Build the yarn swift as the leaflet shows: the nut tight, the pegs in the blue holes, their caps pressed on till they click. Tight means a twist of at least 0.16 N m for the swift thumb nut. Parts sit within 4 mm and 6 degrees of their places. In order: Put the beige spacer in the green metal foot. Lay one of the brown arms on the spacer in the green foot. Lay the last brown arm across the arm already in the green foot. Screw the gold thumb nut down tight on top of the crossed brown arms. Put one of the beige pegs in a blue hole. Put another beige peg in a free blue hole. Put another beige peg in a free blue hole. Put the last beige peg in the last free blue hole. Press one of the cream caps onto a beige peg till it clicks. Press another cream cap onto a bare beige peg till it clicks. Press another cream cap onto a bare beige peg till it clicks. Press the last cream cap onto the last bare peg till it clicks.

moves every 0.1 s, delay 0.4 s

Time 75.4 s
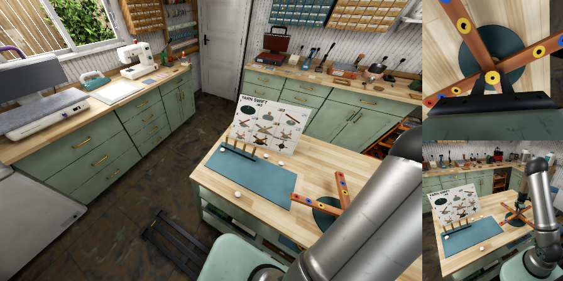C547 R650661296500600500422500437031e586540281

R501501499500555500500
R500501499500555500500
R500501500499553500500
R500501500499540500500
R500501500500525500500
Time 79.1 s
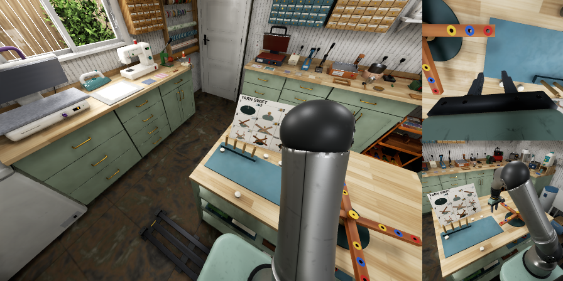C547 R605644341500600500403500525040e544539293

R465497537500482500500
R464497537500482500500
R465499536500481500500
R467503535501482500500e490516515
R473510528501485500500
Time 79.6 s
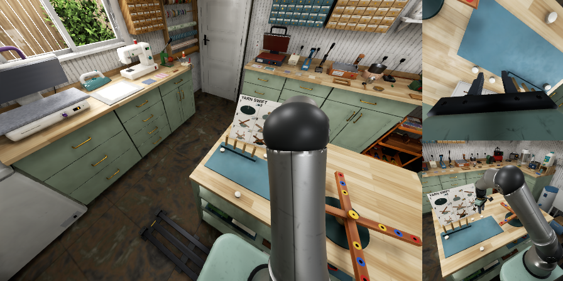C547 R585641361500600500401500489040e537542296

R482516519500489500500
R492515509500494501500
R497511502
R500506500
hold
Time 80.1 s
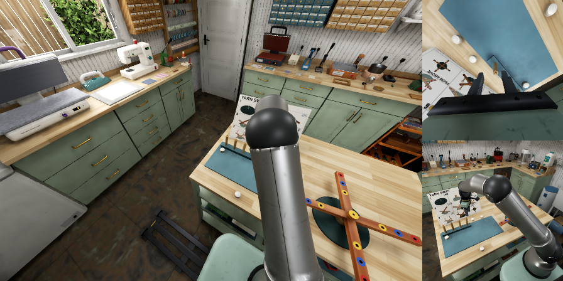C547 R566643380501600500411500455040e532551304

hold
R500500499
hold
R500501500
R500507500
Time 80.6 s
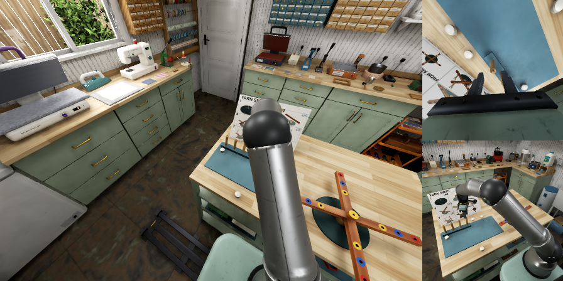C547 R565647382500600500412500452040e532553306

R500515500
R500522499
R500525499
R500522500
R500516501
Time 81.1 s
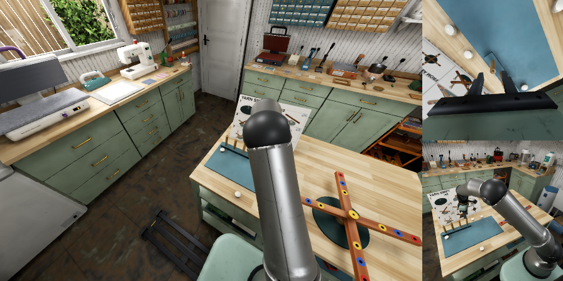C547 R565650382500600500412500452040e532554307

R500509500
R499504500
R499502500
R500501500
hold
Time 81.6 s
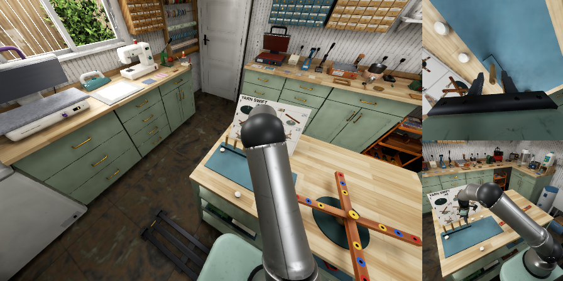C547 R565660382500600500412500452040e532558310

R500499500500499500460
hold
R500500500
hold
hold
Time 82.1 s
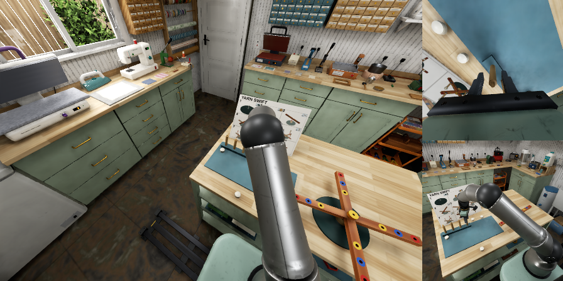C547 R565661382500600500412500452040e532558310

hold
R500495500
R500489500
R500480500
R502475499
R511474494500494499500
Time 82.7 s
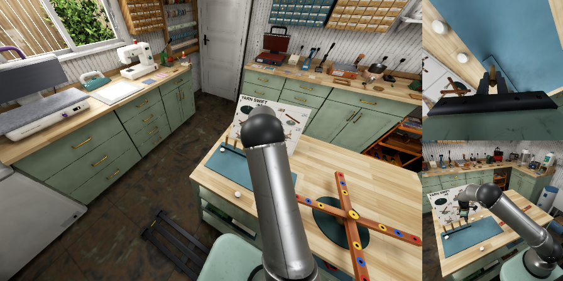C547 R565661382500600500413500452015e532558310

R522476489500488500500
R534481483500484500500
R541486479500482500500
R544490478500481500500
R545492477499481500500
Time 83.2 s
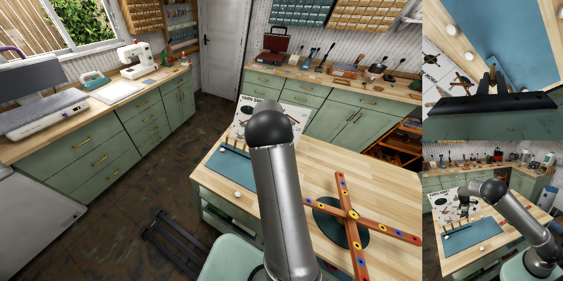C547 R570648379500600500417500444015e535551305

R545493478499481500500
R545494477500481500500
R545494477500482500500
R545494477500482500500
R545494478500481500500
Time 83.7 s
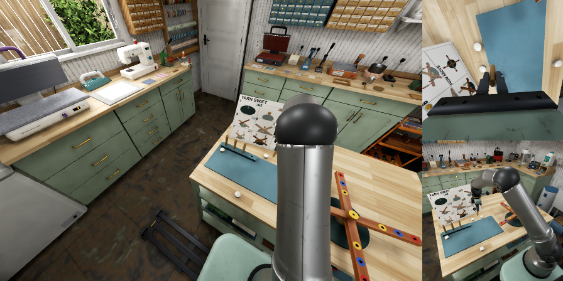C547 R591643369500600500439500420015e546545300

R545494478500481500500
R545494478500482500500e523501495
R545495478500481500500
R545495477500481499500
R545494477500481499500
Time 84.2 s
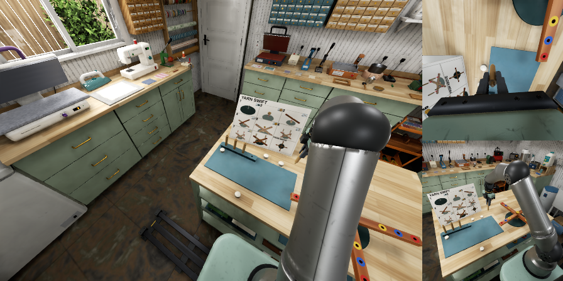C547 R616639357500600500471500404015e561542296

R545495477500481500500
R545497478500481500500
R545499478500482500500
R543502478500482500500
R535509482500485499500
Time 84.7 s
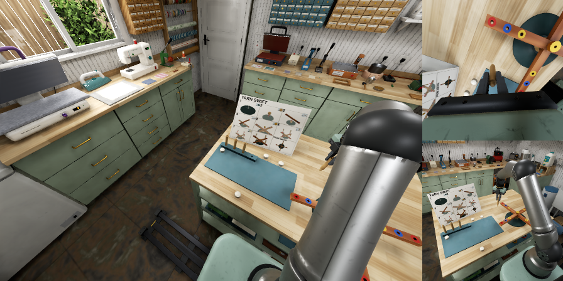C547 R644636343500600500511500401015e578543291

R523514488500488499500
R511514495
R503512499500498500500
R500507500
hold
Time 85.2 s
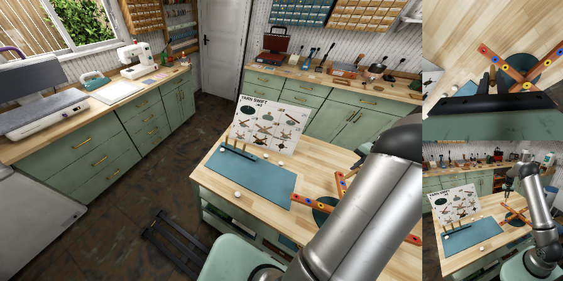C547 R664639333500600500540500408015e591548289

hold
hold
R501502499
R501505499
R501507500
R500506500
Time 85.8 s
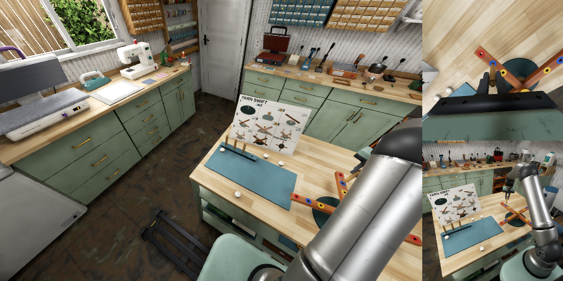C547 R665642333500600500542500409015e593550289

R500506500
R500506500
R500507500
R500507500
R500506500
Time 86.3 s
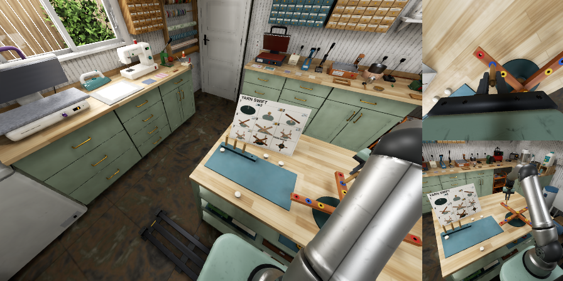C547 R665645333500600500542500409015e594551290

R500505500
R500503500
R500502500
hold
hold
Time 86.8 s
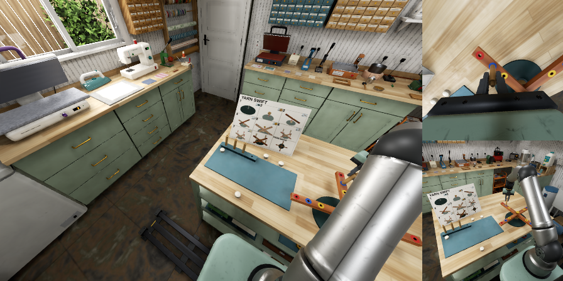C547 R665648333500600500542500409015e594552291

hold
R500500500500500500521
hold
hold
hold
hold
